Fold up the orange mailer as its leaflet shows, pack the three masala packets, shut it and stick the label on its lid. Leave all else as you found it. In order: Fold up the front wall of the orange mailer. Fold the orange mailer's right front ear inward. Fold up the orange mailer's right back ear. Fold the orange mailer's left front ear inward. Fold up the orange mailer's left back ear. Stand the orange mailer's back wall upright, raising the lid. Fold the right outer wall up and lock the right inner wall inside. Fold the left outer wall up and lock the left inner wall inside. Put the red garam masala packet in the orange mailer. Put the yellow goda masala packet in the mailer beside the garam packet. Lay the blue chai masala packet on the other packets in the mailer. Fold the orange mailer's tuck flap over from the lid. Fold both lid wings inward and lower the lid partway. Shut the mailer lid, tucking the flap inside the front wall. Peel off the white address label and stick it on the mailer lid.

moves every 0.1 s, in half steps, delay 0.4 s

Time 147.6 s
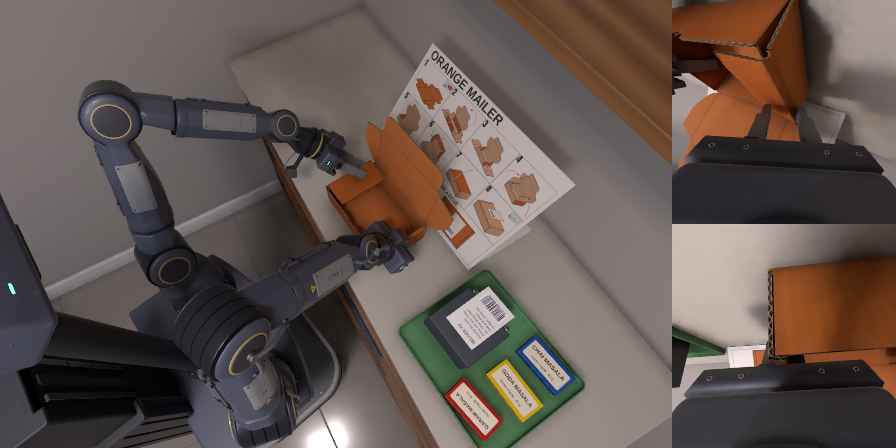C566 R535712327555575535447500585009e461617264 L509700370575566496477532592037e399622356

L503522492510486510490
L502530497513484513490
L501538498519480515491
L496534505516482512491
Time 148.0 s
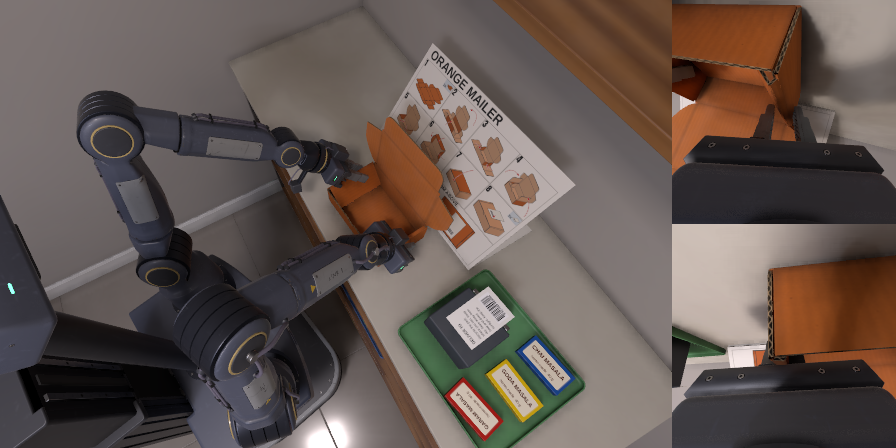C566 R535712327556575535447500585009e461617264 L509703370570570515463518591027e406618343

L491530511510486510491
L490520513505492507500
L494510508502496504494
L495506506499498504495
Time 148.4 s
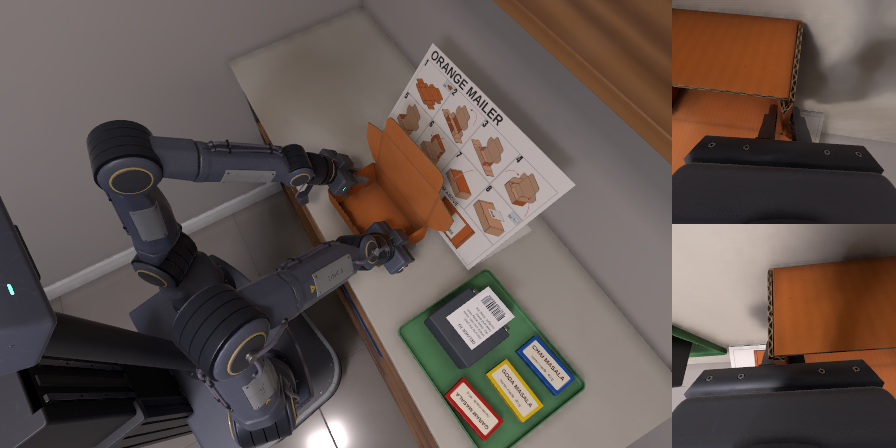C566 R535712327556575535447500585009e461617264 L509708371561572533450503587018e419617324

L495504506499498504495
L495502506500500503495
hold
hold
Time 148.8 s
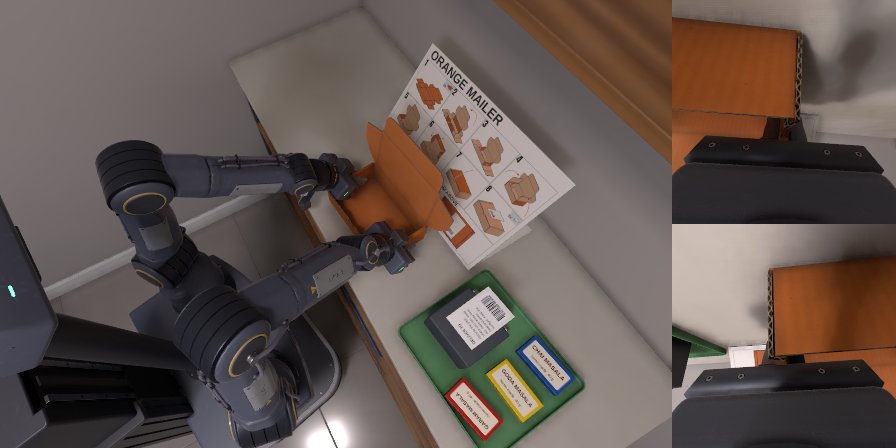C566 R535712327555575535447500585009e461617264 L509709372559572536447500585010e421617321

hold
hold
hold
hold
